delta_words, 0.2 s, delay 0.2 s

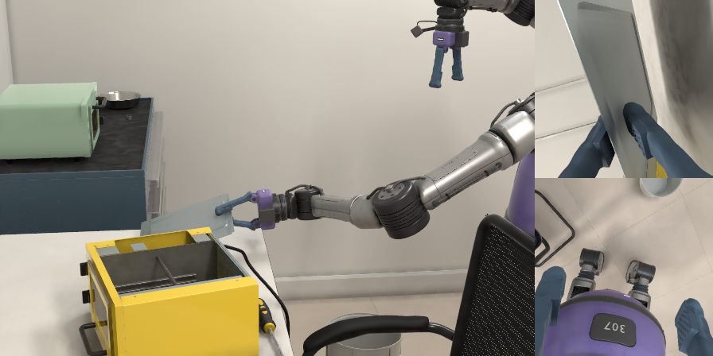R 441 420 2098, 0 100 0, 64 0 77, 100. L -110 691 1870, -99 9 -11, 9 100 1, 2. Camera 1538, 0 31 95, 100 0 0

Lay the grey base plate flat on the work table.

R right 0 L right 10 down 47 tipaway 1 tipright 11 close 2
